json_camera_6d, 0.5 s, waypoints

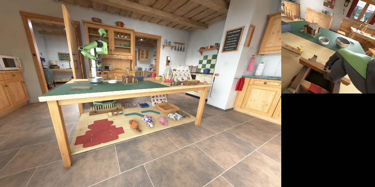R -668 -387 1625, 20 90 38, 36 29 -89, 7, tips 15 35 124, 24 57 125, 7 57 125, -10 43 56. Base. Camera 988, 2 -96 -27
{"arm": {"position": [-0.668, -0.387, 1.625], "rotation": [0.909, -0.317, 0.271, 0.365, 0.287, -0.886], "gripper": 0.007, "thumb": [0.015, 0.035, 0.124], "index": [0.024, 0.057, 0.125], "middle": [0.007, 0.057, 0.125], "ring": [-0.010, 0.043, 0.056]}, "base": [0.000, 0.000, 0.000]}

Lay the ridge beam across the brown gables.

{"arm": {"position": [-0.667, -0.383, 1.623], "rotation": [0.901, -0.323, 0.288, 0.381, 0.277, -0.882], "gripper": 0.000, "thumb": [0.016, 0.049, 0.119], "index": [0.022, 0.049, 0.122], "middle": [0.006, 0.051, 0.122], "ring": [-0.010, 0.042, 0.057]}, "base": [0.000, 0.000, 0.000]}
